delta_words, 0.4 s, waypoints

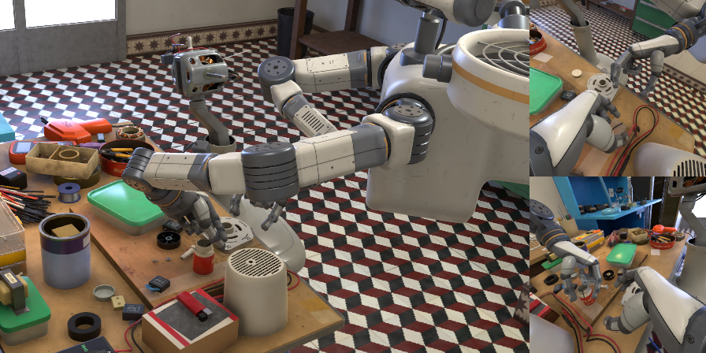R 35 722 1196, -44 71 -55, -81 -4 59, 59, tips 15 10 124, 24 83 125, 6 83 125, -10 40 66, -21 39 59. L -19 735 1126, 62 74 -25, -6 -27 -96, 19, tips 15 -23 124, 15 -70 125, 7 -43 74, -10 -41 65, -22 -39 59. Camera 826, 4 47 88, 100 -9 0

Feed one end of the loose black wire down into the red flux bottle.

R close 1t500500500i500500500m500500500r500500500l500500500 L left 2 up 10 close 1t500500500i500500500m500500500r500501501l501500500
